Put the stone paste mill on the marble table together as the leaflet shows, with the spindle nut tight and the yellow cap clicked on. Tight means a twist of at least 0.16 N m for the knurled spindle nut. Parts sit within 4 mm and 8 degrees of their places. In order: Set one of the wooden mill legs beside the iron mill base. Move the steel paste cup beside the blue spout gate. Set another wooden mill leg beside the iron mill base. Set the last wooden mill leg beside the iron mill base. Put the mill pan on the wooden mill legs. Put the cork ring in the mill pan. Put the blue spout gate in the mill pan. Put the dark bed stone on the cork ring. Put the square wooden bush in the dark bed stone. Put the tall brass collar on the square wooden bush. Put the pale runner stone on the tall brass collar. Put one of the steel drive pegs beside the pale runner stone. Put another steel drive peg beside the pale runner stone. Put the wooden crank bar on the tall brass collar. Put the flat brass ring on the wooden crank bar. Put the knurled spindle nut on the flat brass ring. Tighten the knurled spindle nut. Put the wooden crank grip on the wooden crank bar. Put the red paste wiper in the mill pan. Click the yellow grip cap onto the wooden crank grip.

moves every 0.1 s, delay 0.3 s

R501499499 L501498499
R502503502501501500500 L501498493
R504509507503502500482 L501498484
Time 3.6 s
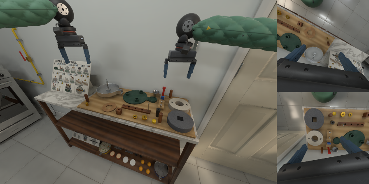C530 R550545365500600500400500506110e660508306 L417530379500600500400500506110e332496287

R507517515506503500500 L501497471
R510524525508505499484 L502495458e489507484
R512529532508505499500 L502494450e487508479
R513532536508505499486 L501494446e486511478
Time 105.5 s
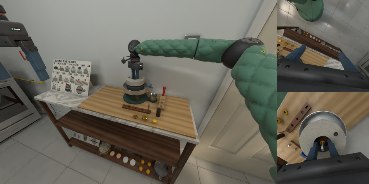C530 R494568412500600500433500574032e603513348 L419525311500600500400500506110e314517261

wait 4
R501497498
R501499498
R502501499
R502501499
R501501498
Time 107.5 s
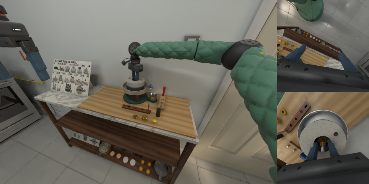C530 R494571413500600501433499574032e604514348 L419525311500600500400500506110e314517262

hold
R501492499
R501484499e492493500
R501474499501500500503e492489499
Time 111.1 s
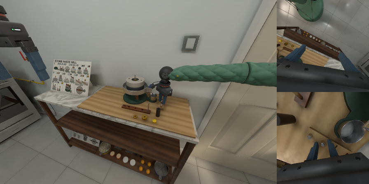C530 R542602386500600499455501589030e651528325 L419525312500600500400500506110e314518262

hold
R501498499
R501497499
R501490499e497495501
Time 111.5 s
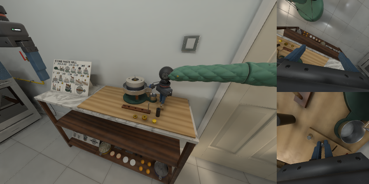C530 R542602386500600500455500589010e651528325 L419525312500600500400500506110e314517262

R500481499e497491500
R498467500e494487501
R495457502e492484502
R490452506e487481505
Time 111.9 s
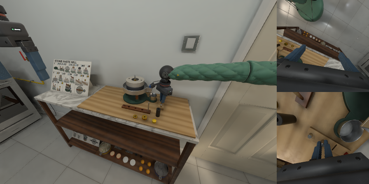C530 R542598386500600500455500589010e651525324 L419525312500600500400500506110e314517262

R484453510e480481510
R478454514e474482515
R474459516e470482517
R469462518e465483520
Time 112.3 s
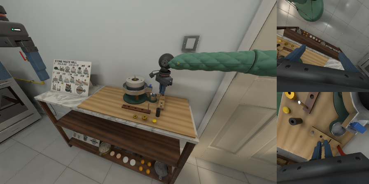C530 R537578389500600500455500589010e646517325 L419525312500600500400500506110e314517262

R467467519e462486521
R464472522e459489522
R463477523e457492523
R464486521e458496522
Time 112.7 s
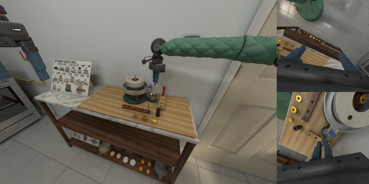C530 R526564396501600500455501589010e636510330 L419525312500600500400500506110e314517262

R470496518e464501519
R480505512e475506515
R490509506e486508510
R497506502500500501500e493507506
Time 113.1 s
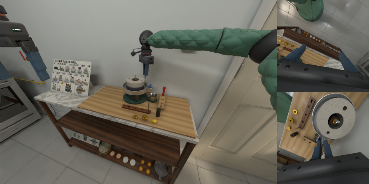C530 R508556407501600500455501589010e616505340 L419525312500600500400500506110e314517262

hold
hold
hold
R501500499
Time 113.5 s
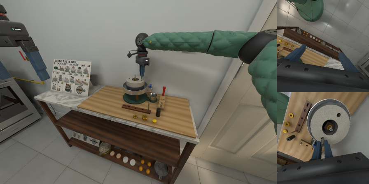C530 R505559409500600500455500589010e613506342 L419525311500600500400500506110e314517262

R501502499
R501503498501500499500
R501504498
R500504499
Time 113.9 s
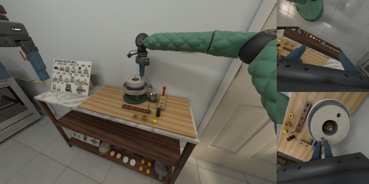C530 R505560409500600500455500589010e613507342 L419525311500600500400500506110e314517262

R501504499
R501504499
R501504499
R501504499
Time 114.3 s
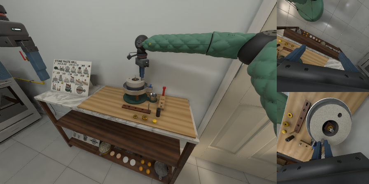C530 R505562409501600500455500589010e613507342 L419525311500600500400500506110e314517262

R501504499
R501504499
R501504498
R501503498
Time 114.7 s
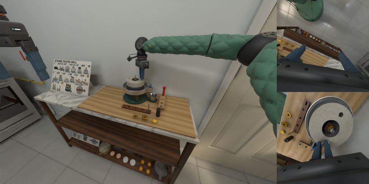C530 R505565409501600500455500589010e613509342 L419525311500600500400500506110e314517262

R500502499
hold
hold
R501499499
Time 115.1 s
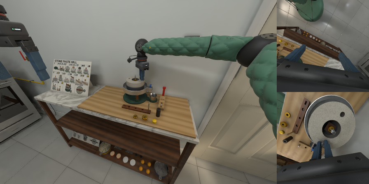C530 R505567409501600501455500589010e613510343 L419525311500600500400500506110e314517262

hold
hold
hold
R501498499
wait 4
R501499498500500500514
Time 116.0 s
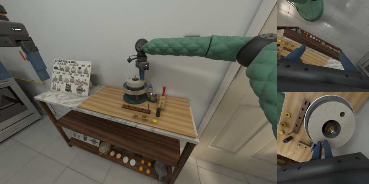C530 R505566409501600500455500589010e613510343 L419525311500600500400500506110e314517262

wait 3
R501495499
R501487499
R502479497500502500500
R505475494500505500500
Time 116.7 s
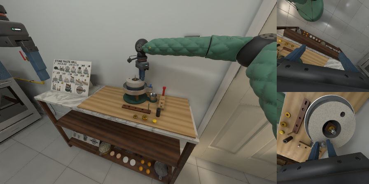C530 R505567409501600500455500589024e613510343 L419525311500600500400500506110e314517262

R512479488500509500500
R519490481500513501500
R525503476500516501503
R529515472500517500500e528502485
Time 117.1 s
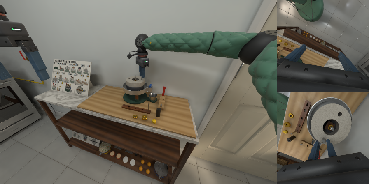C530 R507558407501600500460500592024e616505340 L419525311500600500400500506110e314517262

R531524469500518500504e531504483
R531529469500518500500e531509484
R531533469499518500500e531513485
R529535470499517501500e528515486
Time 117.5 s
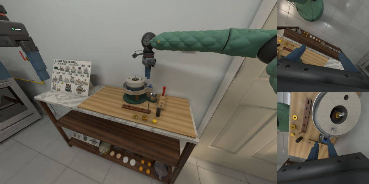C530 R516560398501600500480500598027e626505334 L419525311500600500400500506110e314517262

R527537472500517501500e527516486
R525536474500516500500e523516488
R522533478500514500500e519515490
R515525485500511500500
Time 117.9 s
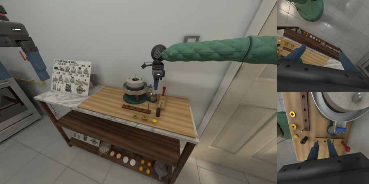C530 R529575385500600500507500600028e641509326 L419525312500600500400500506110e314517262

R508515492500507500500
R503506496
hold
hold
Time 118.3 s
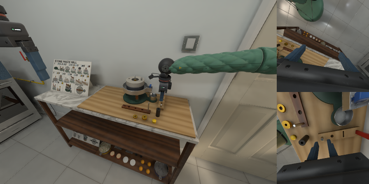C530 R538589376500600500528500596028e650514320 L419525312500600500400500506110e314517262

R501504499
R501510499499500500500
R501516499
R501520499
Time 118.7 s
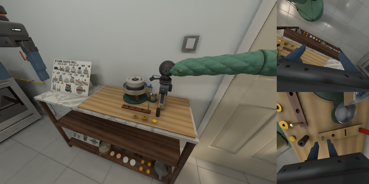C530 R539591376500600501530500595028e651515320 L419525312500600500400500506110e314517262

R501517498
R501512498e497505505
R501505499
hold
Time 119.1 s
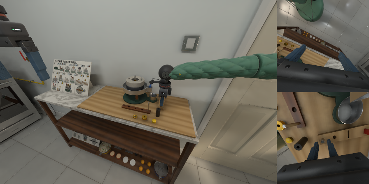C530 R539598375500600499530501595028e650519322 L419525312500600500400500506110e314517262

hold
R501499499500500500472
hold
hold
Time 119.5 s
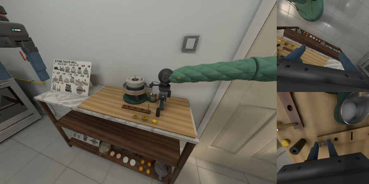C530 R539602375500600499530501595028e650520322 L419525312500600500400500506110e314518262

hold
hold
hold
R500494499
